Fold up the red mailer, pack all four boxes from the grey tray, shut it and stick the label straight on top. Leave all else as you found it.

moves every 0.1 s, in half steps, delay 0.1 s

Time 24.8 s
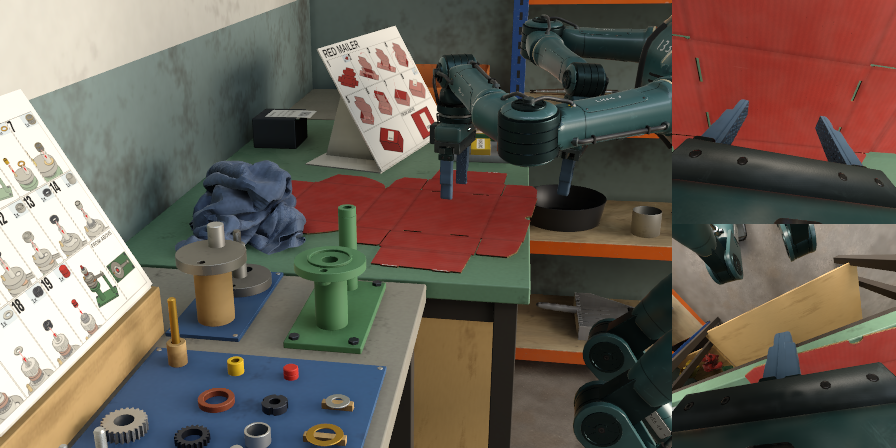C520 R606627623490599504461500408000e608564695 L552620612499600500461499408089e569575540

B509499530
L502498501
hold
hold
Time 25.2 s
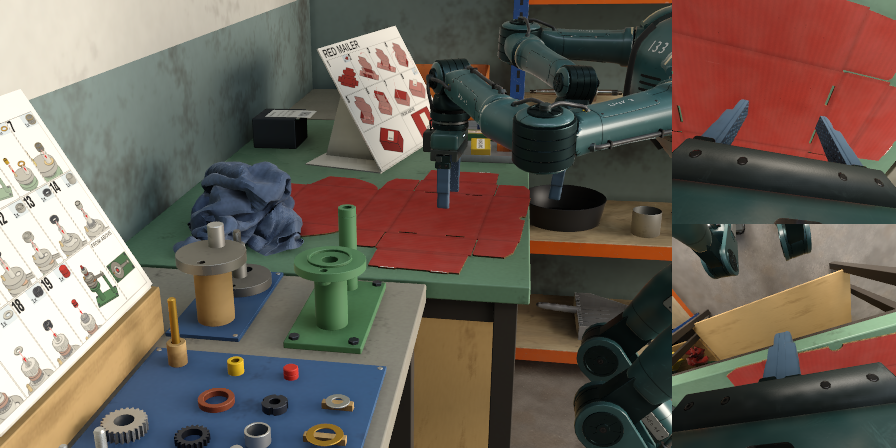C520 R601627618490599503469500405000e597564691 L548621602499600500469500405089e573575532

hold
hold
hold
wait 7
R470492510500500500540 L444494496506494519470
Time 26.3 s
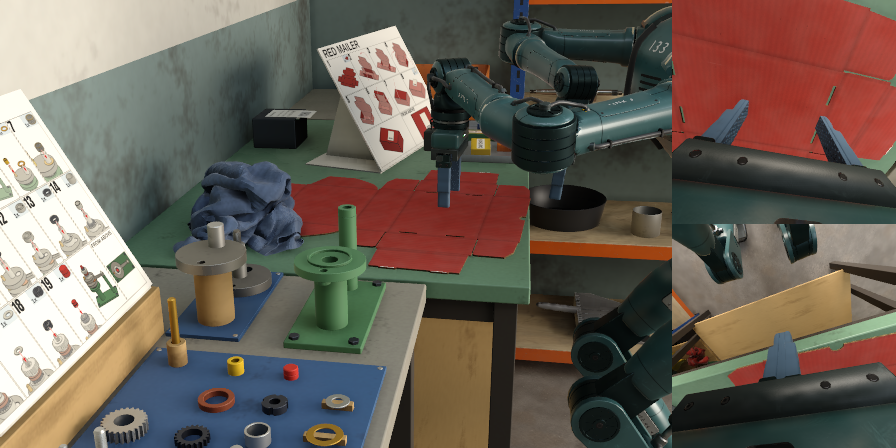C520 R602627618490599503469500405000e597564691 L549620603499600500469499405089e573575532

R441484520500498500540 L388488492512488541500
R426486521501490498540 L367486490514486548500
R423492518500480496540 L369488495512486547500
R420500513500470496540 L376492506511486545500e495502513
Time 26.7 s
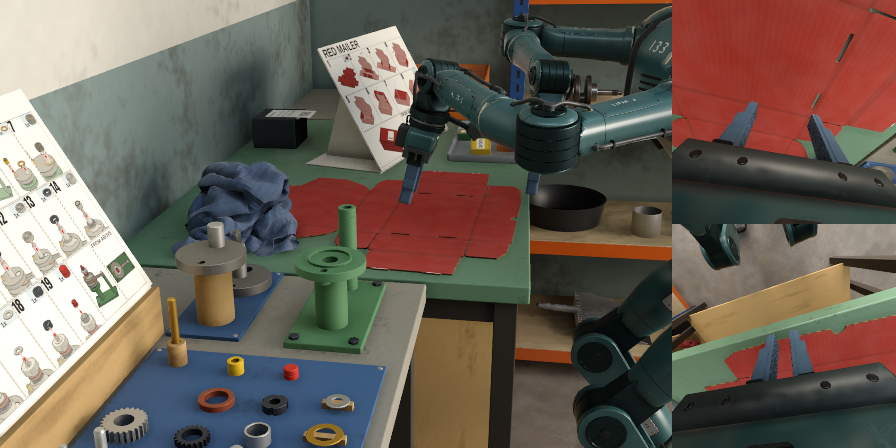C520 R589624622491600503474501403021e598563695 L527618601472596506477499403062e573575530

R415504509500460494540 L375496519509486544500e489500530
R414508506500454494540 L379498531507486543500
R412508505498452493540 L383502539506484541500
R412508507500454494535 L386504542506484541500
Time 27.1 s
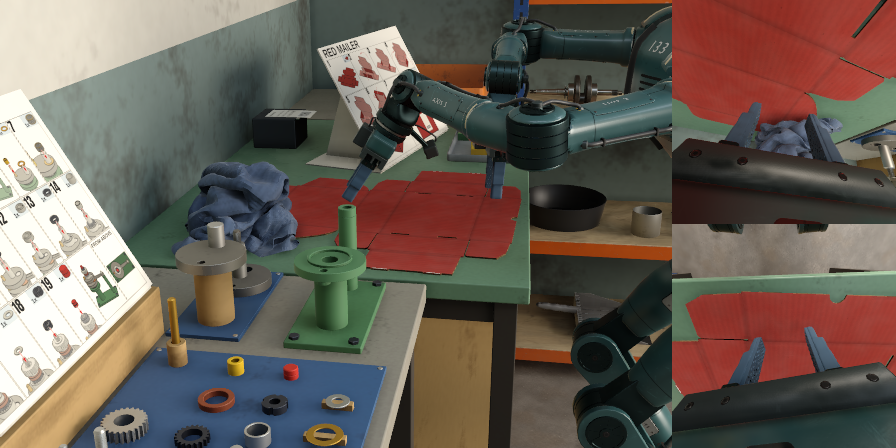C520 R571625624496600501504501400057e598564695 L501617606444582506488499401059e571575536

R421508506500456494500 L395504539505486538500
R450504502500472496500 L435504525503492525500
L477500509
R501500498 L497498501
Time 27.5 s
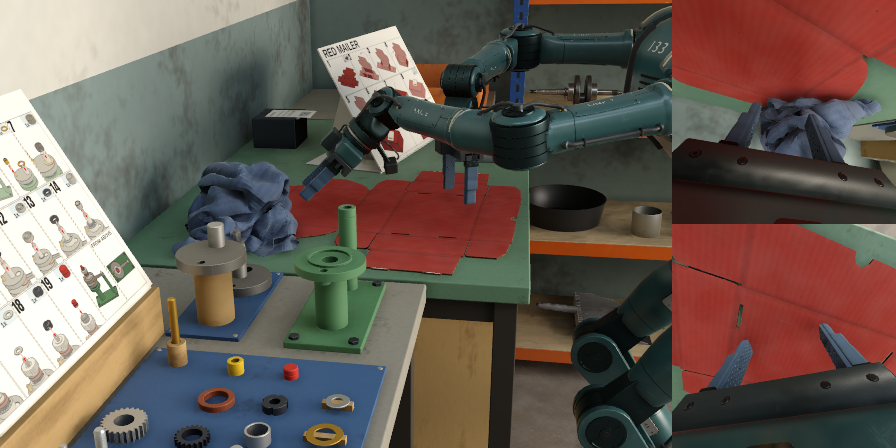C520 R557627624501600500528499404087e597567689 L483618612428569503496499400059e569579550

hold
hold
hold
R490506498502490501500 L489510500502500501522
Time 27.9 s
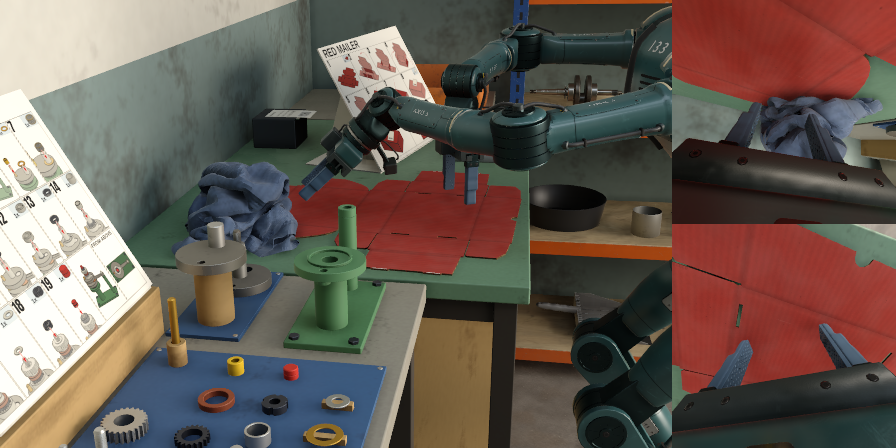C520 R558627624500600500528500404087e597567689 L483618612427568503496500400059e569579551

R478512496502482501500 L477520500
R474516495500480500500 L472524500
R474516495500482500500 L476520502e498500523
R478516496500484500500 L485510501
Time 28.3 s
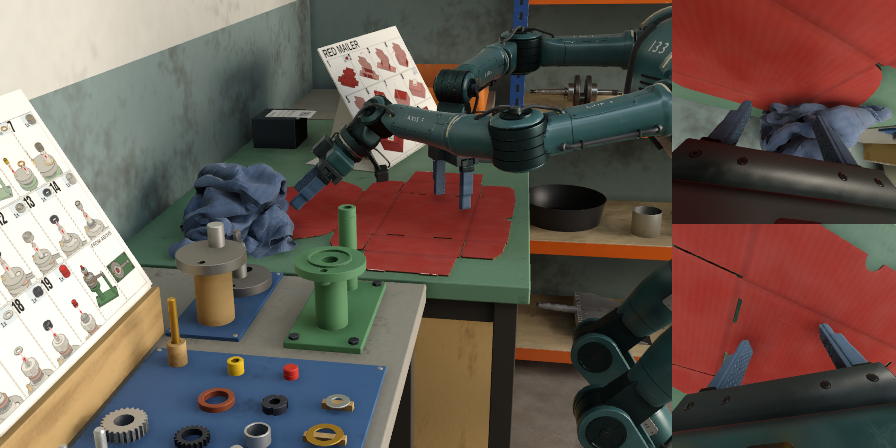C520 R553629623500600500539500408087e596568686 L479622612427568503496500400081e569581553

R482520497500486500500
R490526498 L500502500
R497530501
R511532506
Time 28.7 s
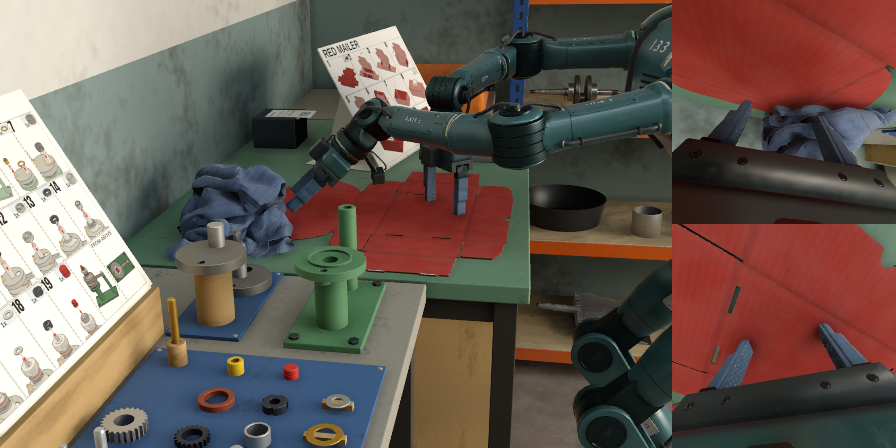C520 R551632623500600500546500411087e596570683 L478623612427568503496500400081e568580555

R521532512
R532532516
R539534521
R541534522
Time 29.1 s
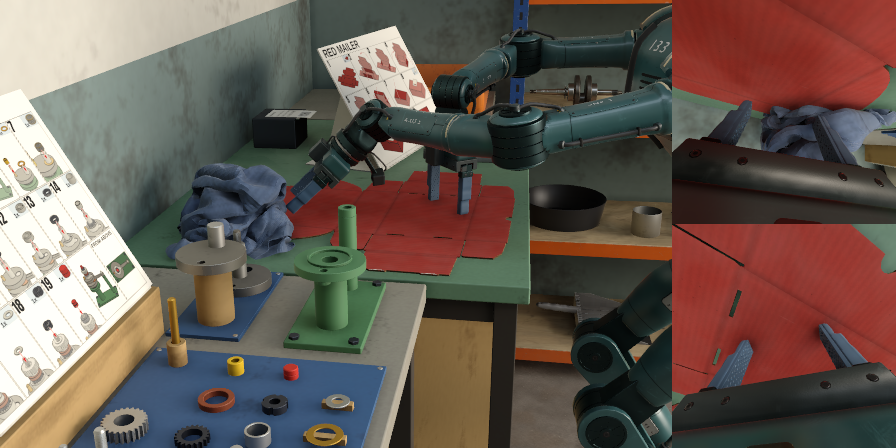C520 R553632624498600499546500411087e596569686 L478623612427568503496500400081e568580555

R540534519
R525534514
R511534506
hold
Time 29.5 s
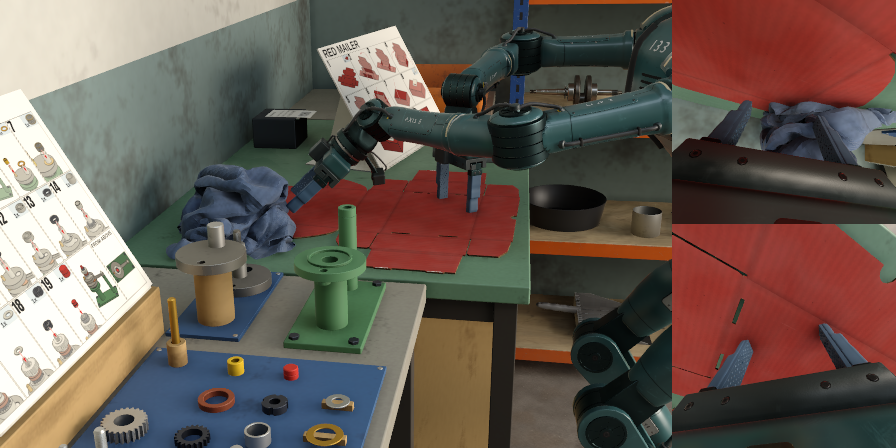C520 R557632626498600499546500411087e597569691 L478623612427568503496500400081e568580555

hold
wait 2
L496502500
hold
hold
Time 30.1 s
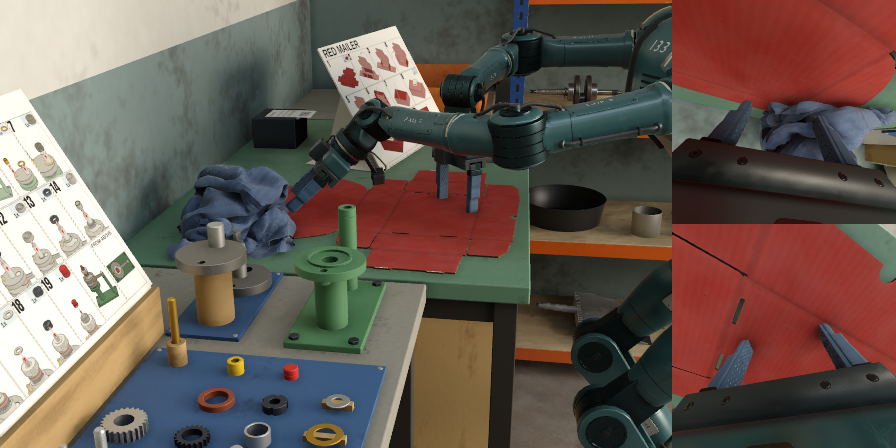C520 R557632626499600499546500411087e597569690 L477623612427568503496500400081e568580555

L497504501
hold
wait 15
L486508497
L476512495
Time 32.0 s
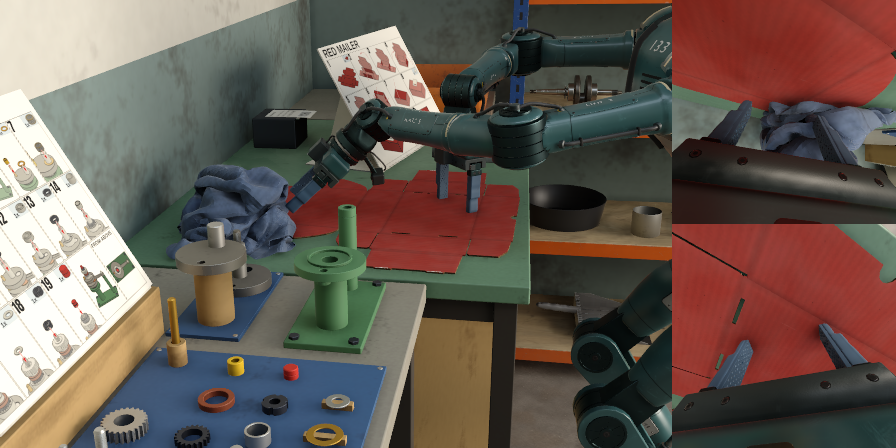C520 R557632626499600499546500411087e597569690 L477623612427568503496500400081e568580556

L470516495499500502500
L470516495
L470516495500502500500
L472514496
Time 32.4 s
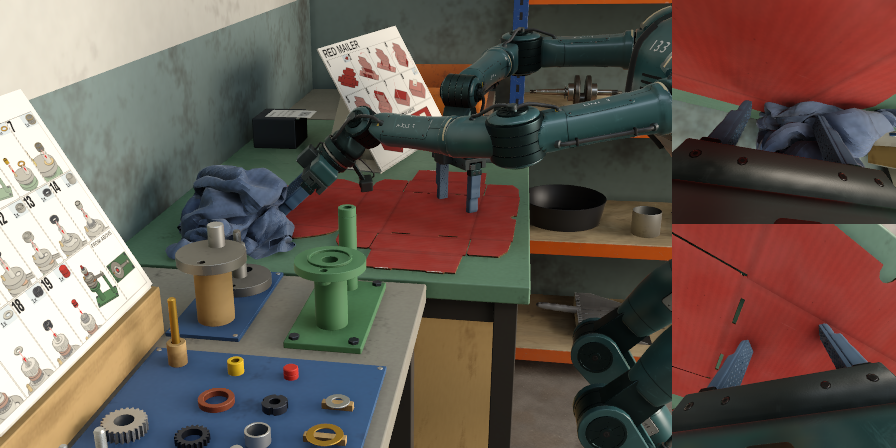C520 R557632626499600499546500411087e597569690 L471626611426568503496500400080e569581560

L472514496
L472514494
L482512495499500502500
hold
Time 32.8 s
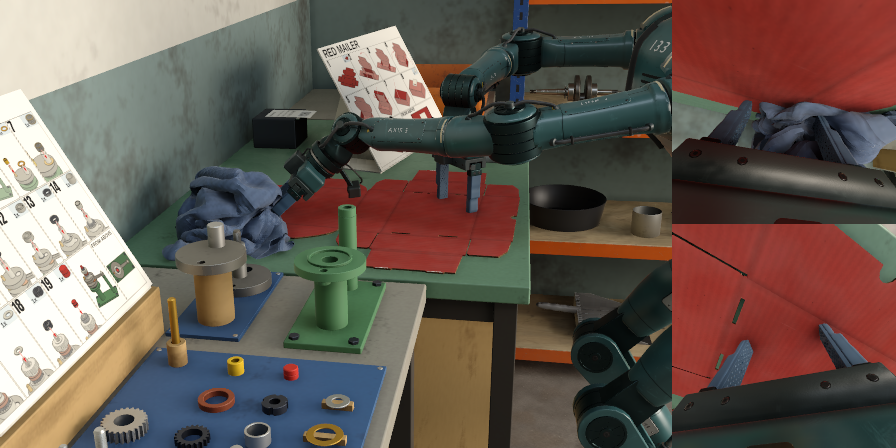C520 R557632626499600499546500411087e597569690 L466628609427568504495500400080e569582567

hold
L496504500500502500460
L496504500501502498460
L497504501501500498460
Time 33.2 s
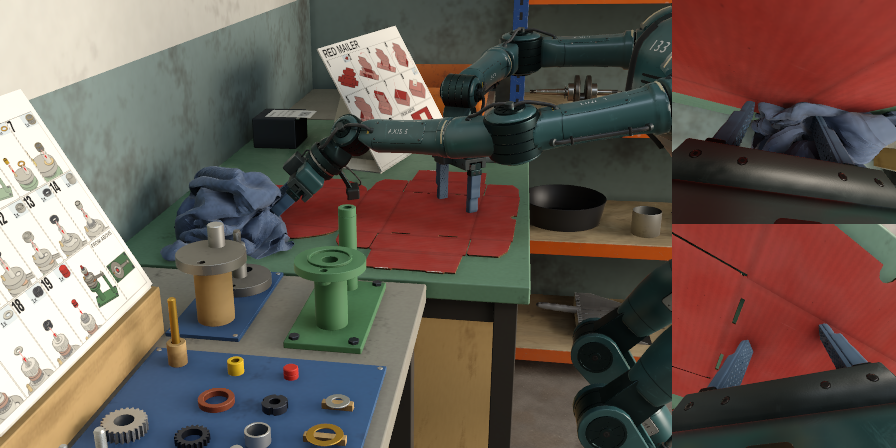C520 R557632626499600499546500411087e597569690 L466628609426567504494499400070e569582567

L499504502500500500460
L499504502500500500460
L497504501500500500490
L497504503501500498490
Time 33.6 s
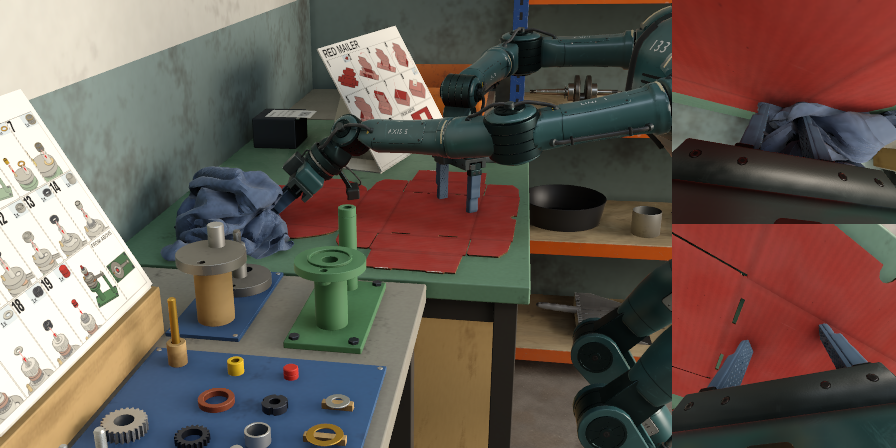C520 R557632626499600499546500411087e597569690 L466628609426567503495499400035e569582567

L497504501501500498490
L499504502500500500490
L499504504502502501490
L498504506502502501490
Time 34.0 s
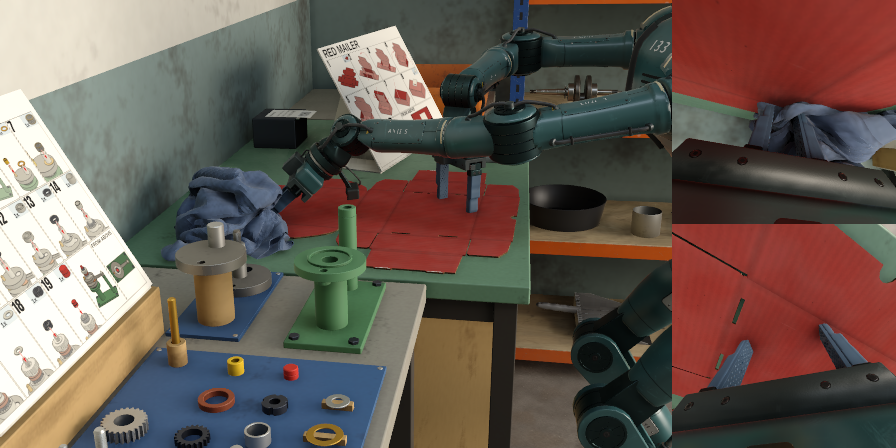C520 R557632626499600499546500411087e597569690 L466628609426567503495499400023e569582568

L499504508501500498490
L502504507501500498491
L501504509503502499495
L501506509503502499495
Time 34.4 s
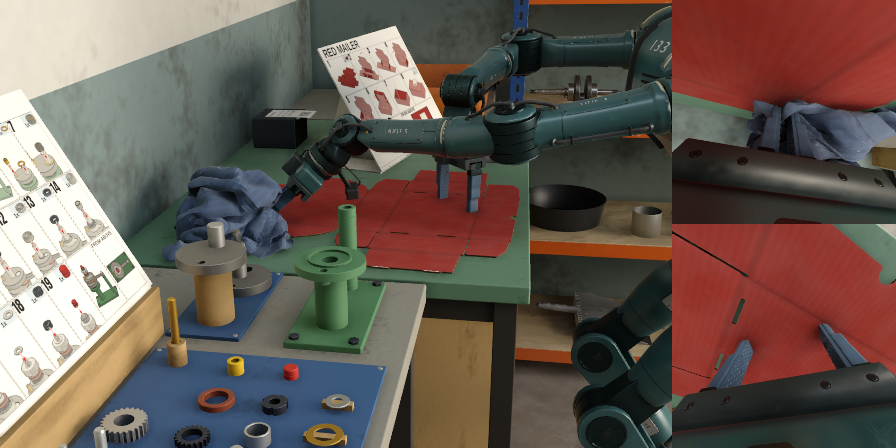C520 R557632626499600499546500411087e597569690 L465628608426567503495499400008e569582568

hold
L501502509
L502492507
L501478503
L499468497
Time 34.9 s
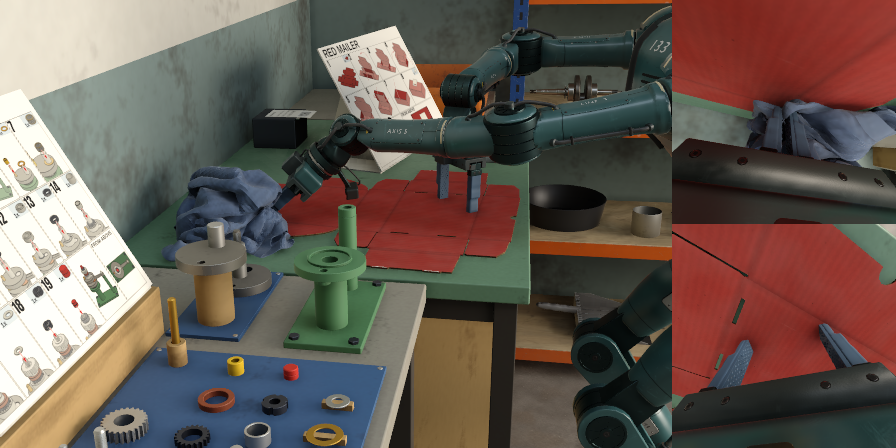C520 R557632626499600499546500411087e597569690 L465628608426567504495499400007e569582567

L499466491
L496466483500500500500
L493468478500500500490
L493480480
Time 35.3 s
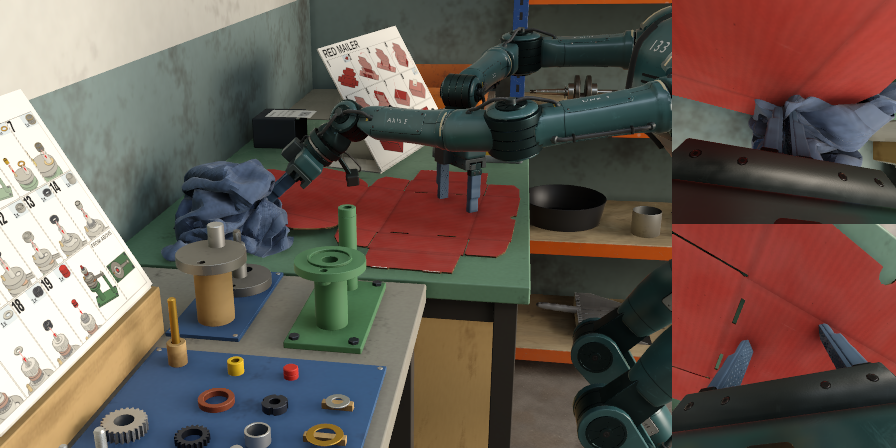C520 R557632626499600499546500411087e597569690 L466621607426568505493501400006e568579563

hold
R505534504503500499500
L491498490
hold
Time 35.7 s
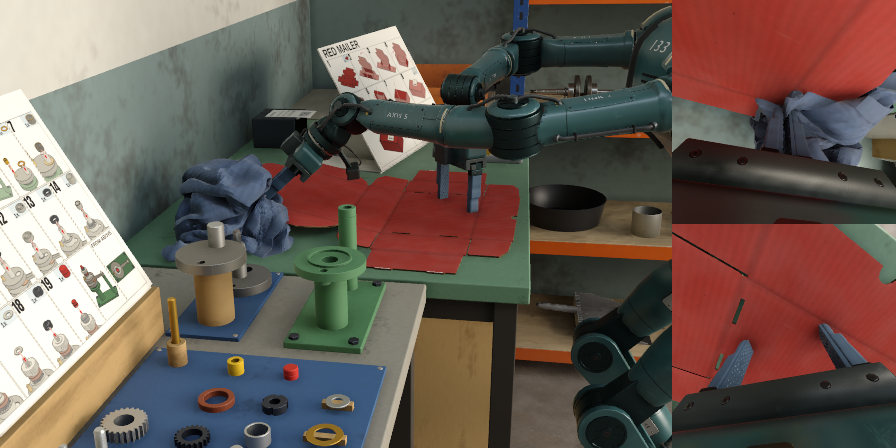C520 R557632626499600499547500411087e597569690 L466618606427568506493501400005e568578561

hold
hold
R505510504 L494508498
R500492504 L499516504
R481484504 L504520512497498501500
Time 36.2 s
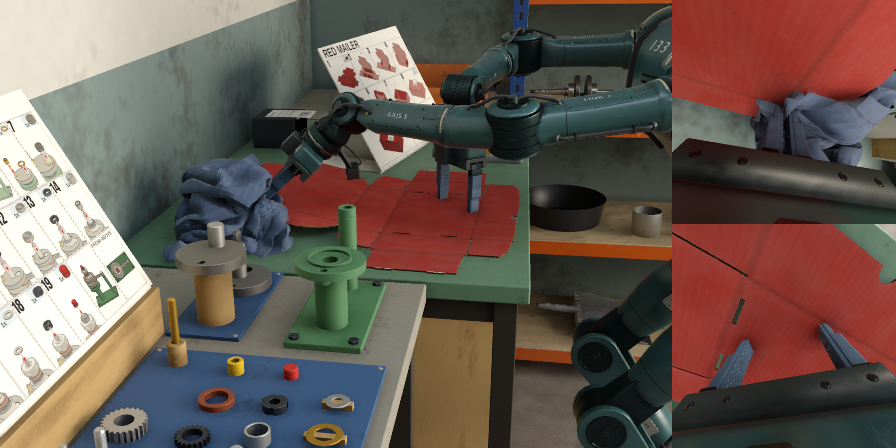C520 R557631626499600500547500412087e597569690 L466618606427568505493501400005e568578561

R457480501500502500500 L511516517
R438488500 L509512510
R432498500500502500500
R444512500
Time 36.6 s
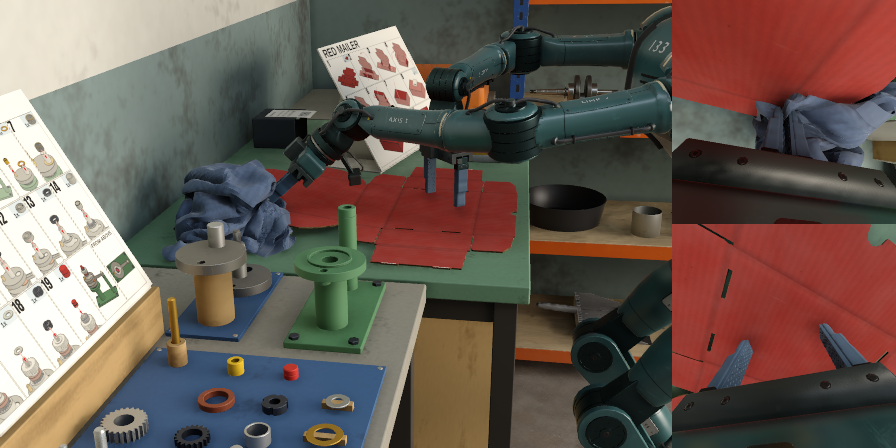C520 R549628627500600500546500411087e596568685 L467622608426568504494500400005e568580562

R463522501
R482530502
R497532501 L501500503
R512528507501502503500 L508502507e500496496
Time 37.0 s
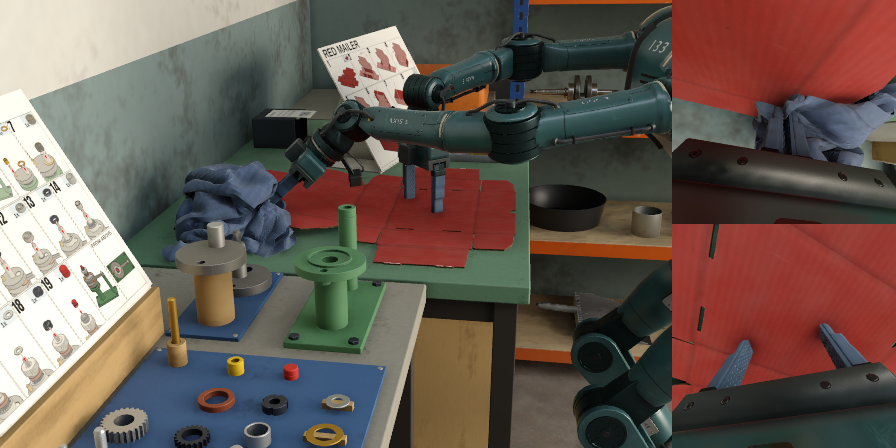C520 R540632627501600500545500411087e595570678 L467622608427568504494500400005e568580562

R529528513502504501500 L516506515e500496489
R496502499500500500500 L496502499e502502501
hold
hold
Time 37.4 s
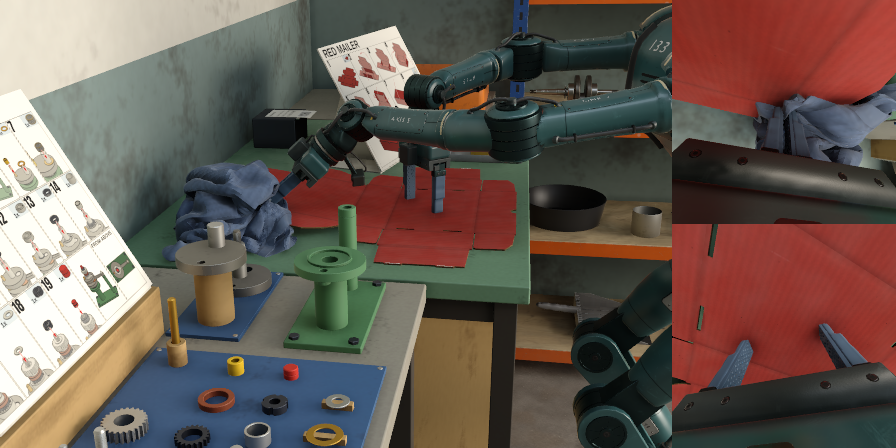C520 R541632627500600500545500411087e595570678 L467622608426567504494499400005e568579562

R502502501
hold
hold
hold
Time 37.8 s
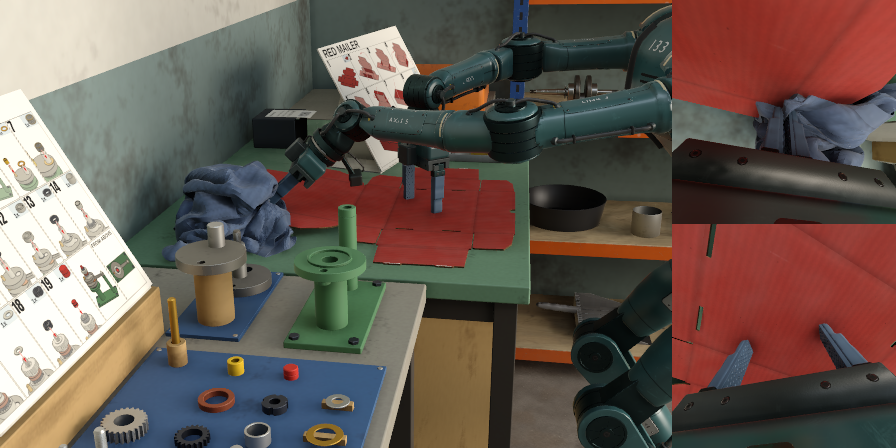C520 R540632627500600500546500411087e595570678 L467622608427568504494500400005e568580562

hold
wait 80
R500504500 L506500502
R502506501 L511500506
R511506500500502500500 L517502511500504500500
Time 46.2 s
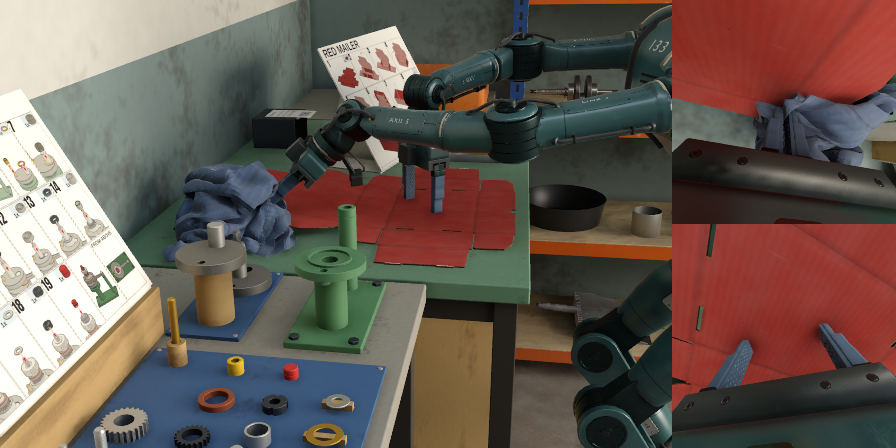C520 R540632627500600500545500411087e595570678 L468622608426567504494500400005e568580562

R519508501500504500500 L522502515500508500500
R525508501500506500500 L524502516500510500500
R528508500 L524500516501512498500
R528508500500504500500 L525500514501512498500
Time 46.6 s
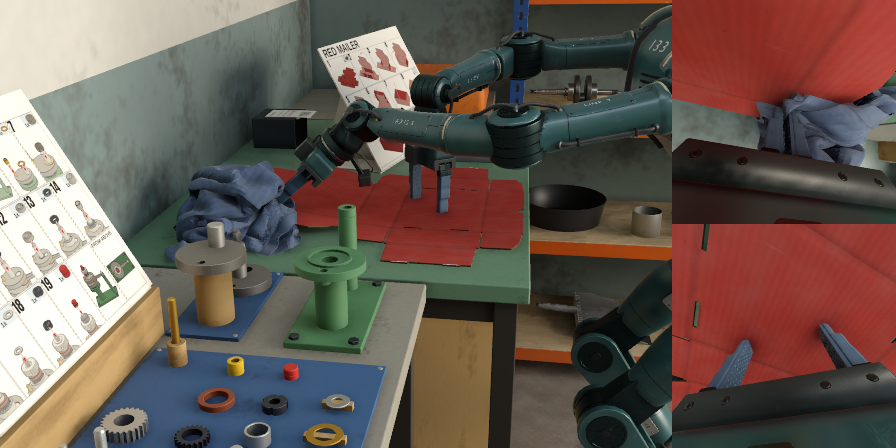C520 R544632627499600499543500410087e595570681 L472622611426567508488499401005e568581558

R528508500500506500500 L525500514500510500500
R530508501 L527500514500510500500
R530508501501504498500 L527502514501512498500
R528508500501506498500 L525502514501512498500
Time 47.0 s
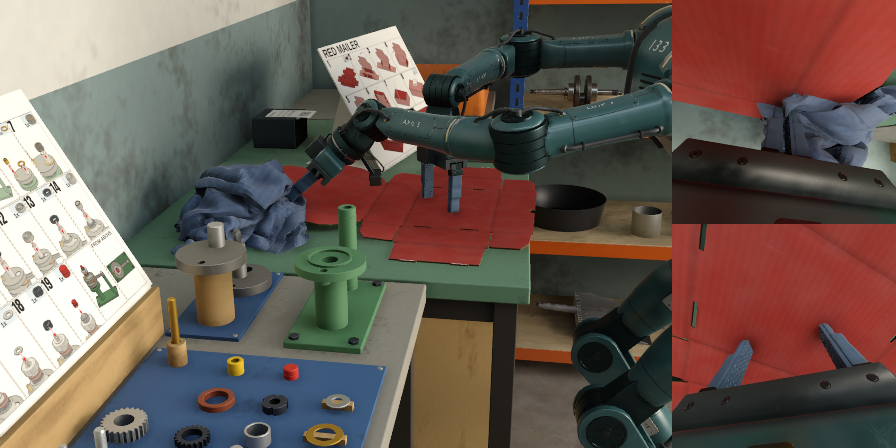C520 R549632627499600499540500408087e596569686 L477622614427567514481499402005e569581553

R528508500 L524500516500512500500
R528508500501504498500 L524498516500512500500
R528508500501504498500 L522500515500512500500
R528508500500504500500 L523500513500510500500
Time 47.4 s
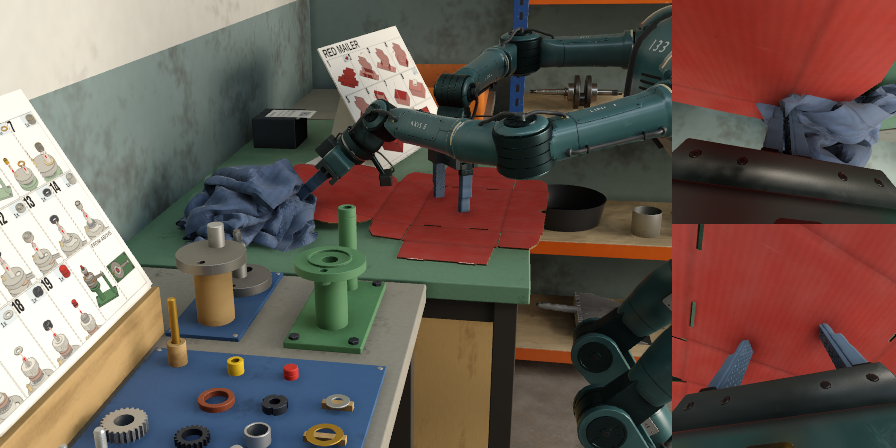C520 R555632627499600499537500407087e597569689 L482622617429567520473499404005e569582549

R528508500500504500500 L523500513501510498500
R519508501 L514500509501508498500
R508508501501502498500
L502500501
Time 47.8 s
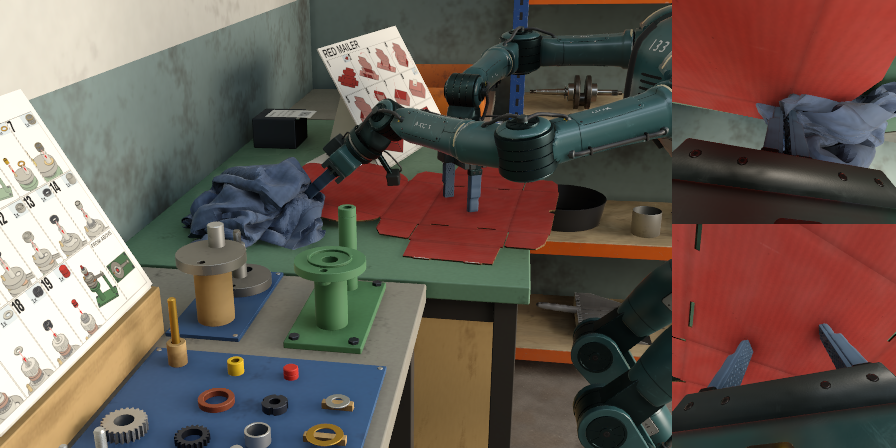C520 R559631627499600499534500406087e598569692 L485622619430568524467499406005e570583547

hold
hold
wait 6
R495508496 L491500496
R488508493 L482500495
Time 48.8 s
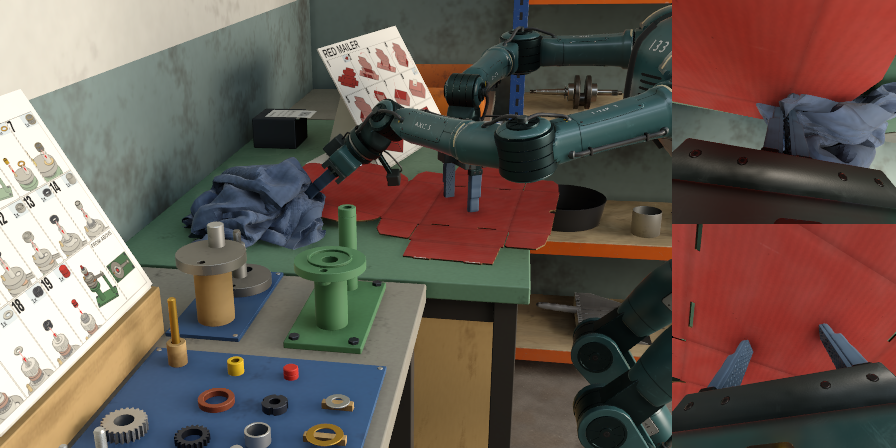C520 R559632627499600499534500406087e598569692 L485622619430568524467500406005e570583547

R484512492 L482498495
R485516494 L486498497
R491524496
R494530498
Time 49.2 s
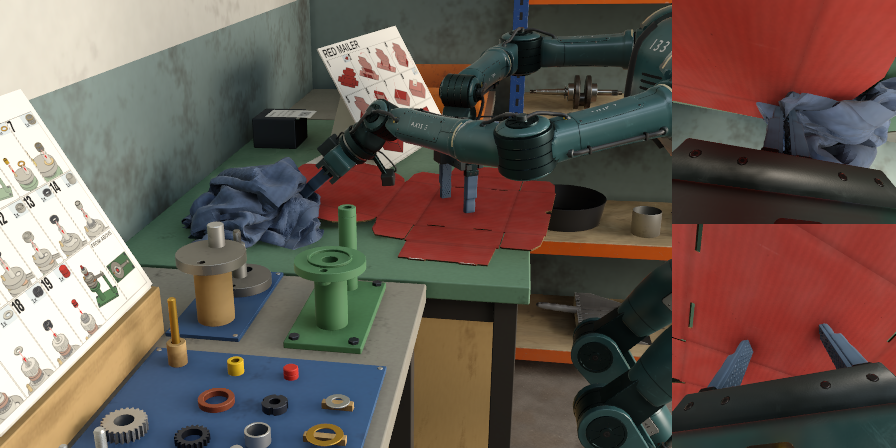C520 R557632626500600500534500406087e597569689 L482622618431568524467500406005e570582548

R494532498
L496504500
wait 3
L494502498
L491502496
